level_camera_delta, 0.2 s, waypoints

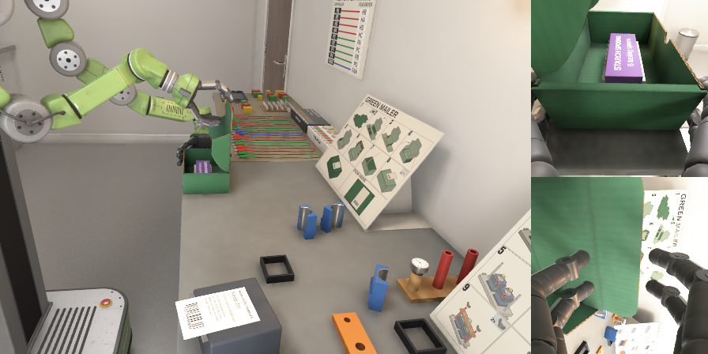R -105 276 1064, 88 45 16, 44 -89 8, 58, tips 18 -37 146, 18 37 146, -18 37 146, -18 -37 146. L -172 471 1147, 17 31 -94, -98 0 -18, 126, tips 18 81 142, 18 -82 142, -18 -80 142, -18 81 142. Base. Camera 1353, 3 41 91, 100 -7 0

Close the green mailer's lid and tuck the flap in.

R516522504501500492501t500501500i500500500m500499500r500501500 L500498506500500500486t500475507i500540509m500539509r500461509 B500501500
